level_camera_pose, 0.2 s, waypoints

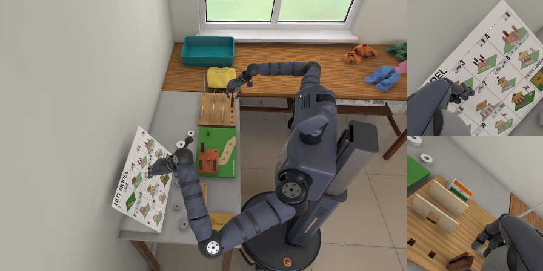R 142 1085 1211, 0 100 0, -100 0 8, 18, tips 15 24 124, 15 70 126, 7 43 74, -10 40 66, -21 39 60. L -194 944 572, 0 100 0, 94 0 -33, 96, tips 15 12 123, 21 -106 124, 4 -106 125, -13 -107 122, -28 -104 102. Base. Camera 1187, -3 77 64, 100 4 0
R536771553500600500400500508018t500500500i500500500m500500500r500500500l500500500 L452736393500600500594500467096t500500500i500500500m500500500r500500500l500500500 B500500500

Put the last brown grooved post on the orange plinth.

R536775553500600500400500508018m500500499r500500499l500500499
